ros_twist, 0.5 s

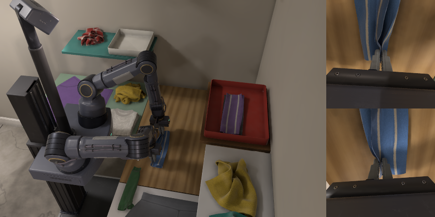R 399 69 766, 11 -1 -99, 99 -11 11, 7. L 413 271 773, 12 -1 -99, -99 6 -12, 4. Base. Camera 647 -918 2154, -13 70 -70, 99 16 -2

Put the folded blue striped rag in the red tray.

right_twist: {linear: {x: 0.007, y: 0.000, z: 0.024}, angular: {x: 0.00, y: 0.00, z: 0.04}}
right_gripper: {position: 0.006}
left_twist: {linear: {x: 0.004, y: 0.001, z: 0.020}, angular: {x: 0.00, y: 0.00, z: 0.00}}
left_gripper: {position: 0.005}
cmd_vel: {linear: {x: 0.000, y: 0.000}, angular: {z: 0.000}}
